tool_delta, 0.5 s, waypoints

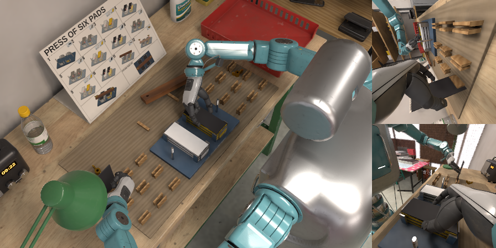R 55 1138 788, 44 82 -38, -63 -2 -78, 33, tips 15 13 124, 15 80 126, 6 44 67. L -230 1124 537, -62 59 52, -64 1 -77, 39, tips 15 -10 125, 15 -84 126, 6 -43 74. Base. Camera 2107, 0 83 55, 100 0 0

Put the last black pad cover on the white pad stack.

R499500501500500500497t500501500i500499500m500500500 L497500503500500500495t500496500i500505500m500500500 B500500500
